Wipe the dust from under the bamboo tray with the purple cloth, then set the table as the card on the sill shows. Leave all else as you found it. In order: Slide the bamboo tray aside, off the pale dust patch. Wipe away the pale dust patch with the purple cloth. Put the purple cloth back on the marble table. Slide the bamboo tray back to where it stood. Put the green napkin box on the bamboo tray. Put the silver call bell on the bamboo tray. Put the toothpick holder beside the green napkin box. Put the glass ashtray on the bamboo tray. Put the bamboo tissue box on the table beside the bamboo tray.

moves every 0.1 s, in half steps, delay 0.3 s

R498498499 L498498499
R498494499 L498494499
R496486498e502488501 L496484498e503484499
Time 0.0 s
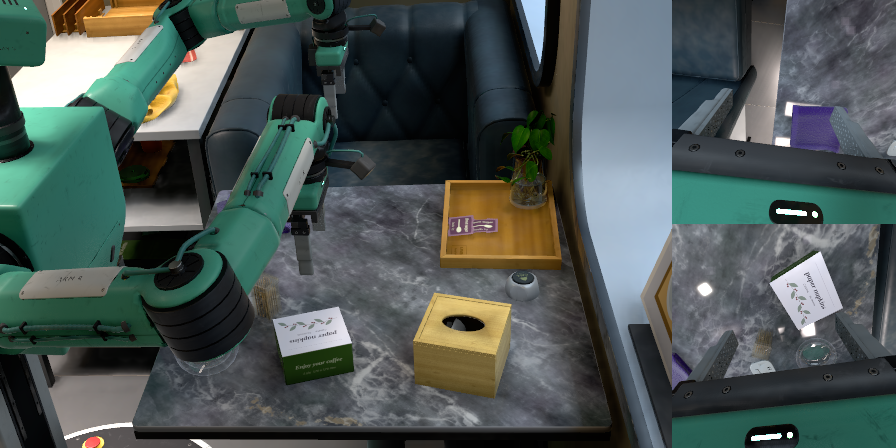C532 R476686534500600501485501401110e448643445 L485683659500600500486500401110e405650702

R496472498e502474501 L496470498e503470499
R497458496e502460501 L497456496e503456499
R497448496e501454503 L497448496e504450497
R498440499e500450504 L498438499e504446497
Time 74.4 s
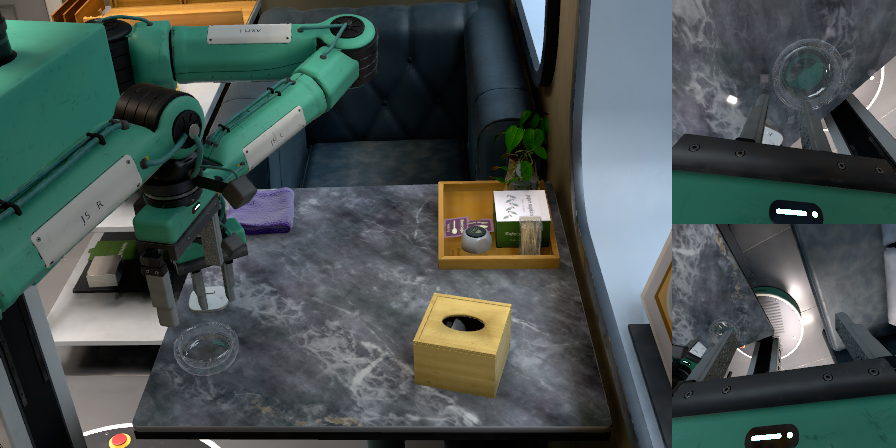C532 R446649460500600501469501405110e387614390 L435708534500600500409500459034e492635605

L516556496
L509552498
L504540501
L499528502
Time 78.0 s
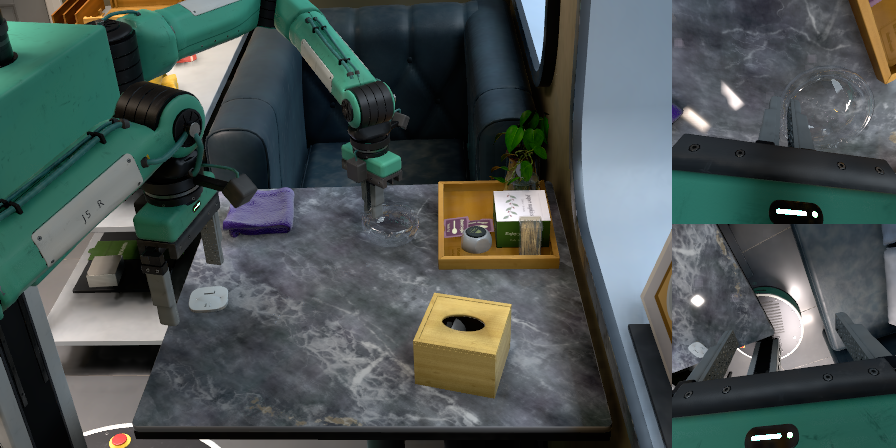C532 R446649461500600501469501405110e387614390 L502712602499600500569501427009e455633679

L575496574501444498500e505500495
L579504561501456498500e521504483
L577512546501470498500e535506472
L561516527501484498500
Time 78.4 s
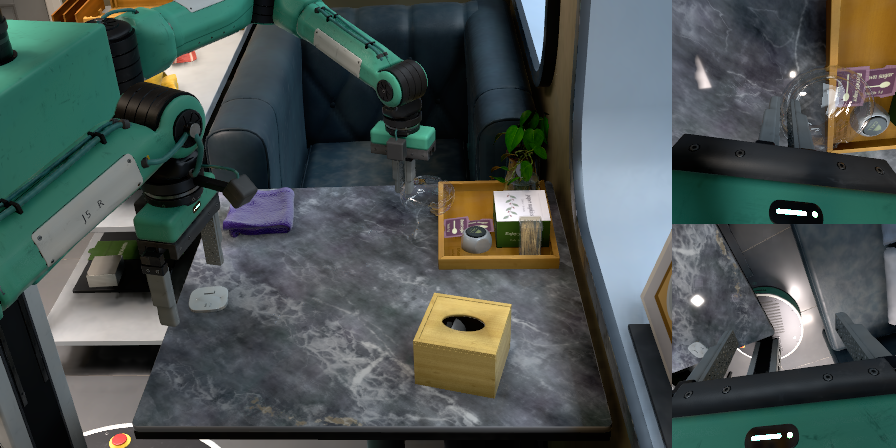C532 R446649461500600501468501405110e387614390 L517711619499600500594501465009e452632682

L542512512501492496500
L518504501
L504496499
hold
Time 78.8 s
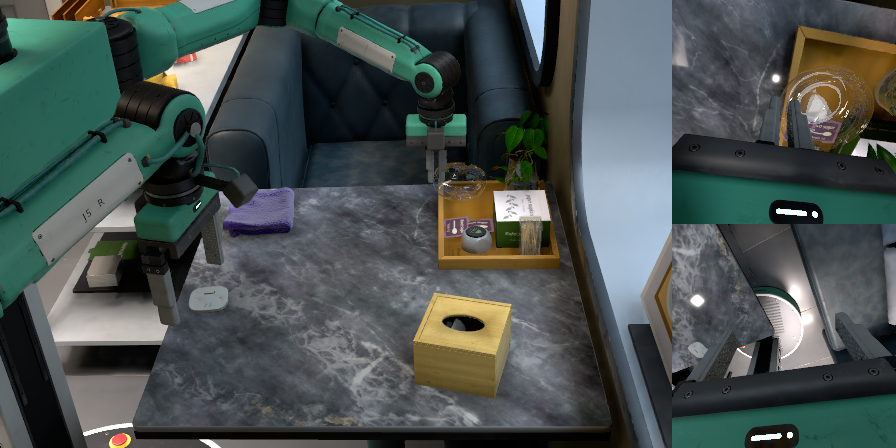C532 R446649461500600501469501405110e387613390 L532714630499600500599501489009e457632678

hold
hold
hold
L497496497
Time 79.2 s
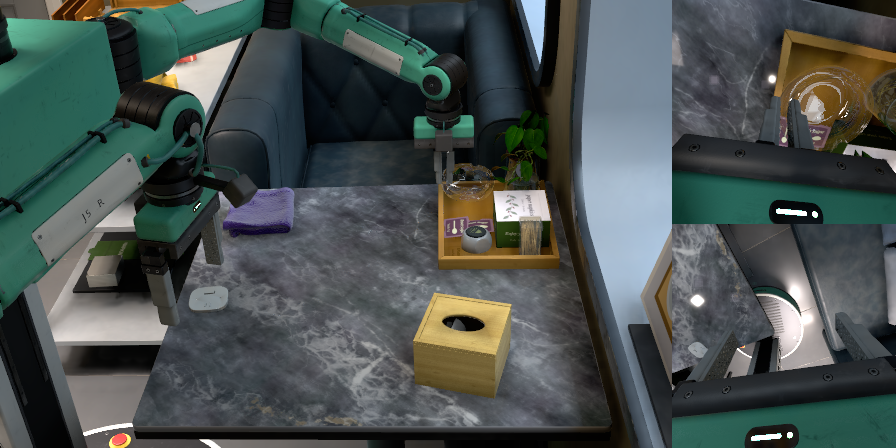C532 R446649461500600501469501405110e387614390 L535715630500600500600500490009e458633677

L497494495
hold
hold
hold
